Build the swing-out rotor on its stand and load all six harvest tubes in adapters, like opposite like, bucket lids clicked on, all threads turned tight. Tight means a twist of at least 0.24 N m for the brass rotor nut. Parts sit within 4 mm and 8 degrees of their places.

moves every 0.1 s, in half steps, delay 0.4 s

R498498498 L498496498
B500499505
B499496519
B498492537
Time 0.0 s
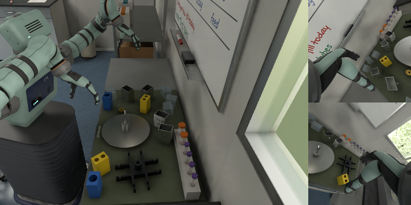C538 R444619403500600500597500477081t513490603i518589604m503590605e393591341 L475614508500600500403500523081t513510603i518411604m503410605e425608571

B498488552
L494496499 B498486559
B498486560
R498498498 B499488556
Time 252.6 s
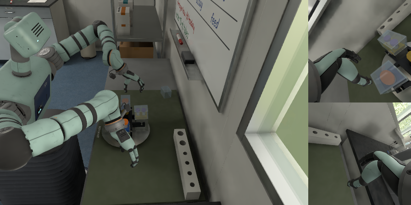C538 R486654367500600500562500422060t512503605i517575605m503575605e426597327 L485657475499600499401499486063t513498604i518423605m503423605e432604541

L563528572500490498500
L564530570500492498500
L564532568500492498500
L562534568500492498500
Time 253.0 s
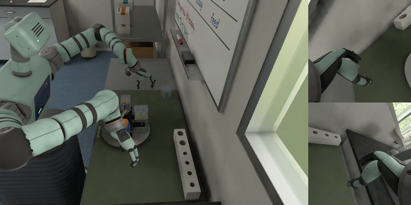C538 R486654367500600500562500422060t512503605i517575605m503575605e426596327 L499662492499600500402499480063t513498605i518423605m503423605e430610546

L560536568502492498500
L556538564502492498500
L551536555500492498500e525530472
L535530537500494498500
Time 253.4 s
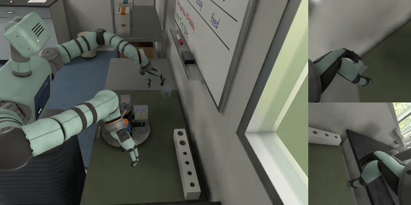C538 R486654368500600500562500422060t512503605i517575605m503575605e426596327 L514670508499600499404499473063t513498605i518423605m503423605e431617547

L518522520
L507512509
L502502502
L500498500
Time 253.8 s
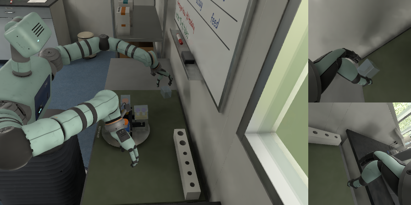C538 R486654368500600500562500422060t512503605i517575605m503575605e426596327 L528679524499600500406499467063t513498605i518423605m503423605e436624542

hold
hold
hold
hold
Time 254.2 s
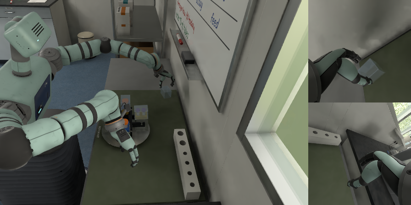C538 R486654368500600500562500422060t512503605i517575605m503575605e426596327 L530682526500600500406500467063t513498605i518423605m503423605e437626542

hold
L496496498
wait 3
L498516500500498500500t500495500i500506500m500505500
L498536500
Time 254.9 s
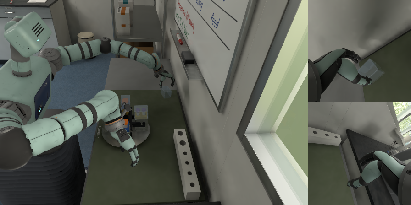C538 R486654368500600500562500422060t512503605i517575605m503575605e426596327 L530682525500600500406500467063t513498605i518423605m503423605e437626541

L498534500t500495500i500506500m500505500
L498520498t500495500i500506500m500505500
L498510500t500496500i500506500m500505500
Lt500496500i500505500m500505500
Lt500496500i500499500m500505500
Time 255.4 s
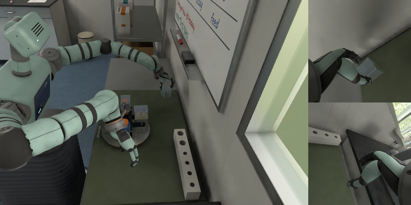C538 R486654368500600500562500422060t512503605i517575605m503575605e426596327 L530687525500600500406500466054t513494605i518428605m503427605e438629541

L496496500t500501500m500505500
Lt500496500i499503500m500501500
Lt500485498i499511499m500504499
Lt501474495i499517497m500507498
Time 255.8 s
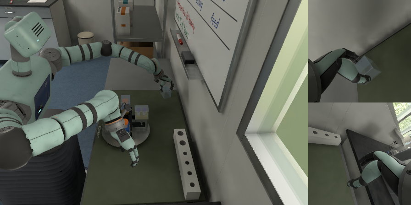C538 R486654368500600500562500422060t512503605i517575605m503575605e426596327 L530690525500600500406500466046t513491605i518433605m503432605e438630540

Lt502472493i500517496m501509497
Lt502471493i500519496m501511497
hold
hold
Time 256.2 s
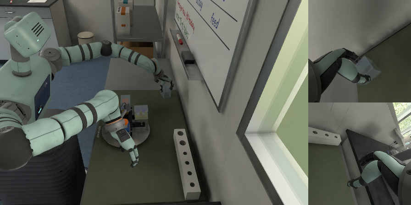C538 R486654368500600500562500422060t512503605i517575605m503575605e426596327 L530690525500600500406500466043t513490605i518435605m503434606e438630541

hold
L498472500
L496446496
L484432478500502500500
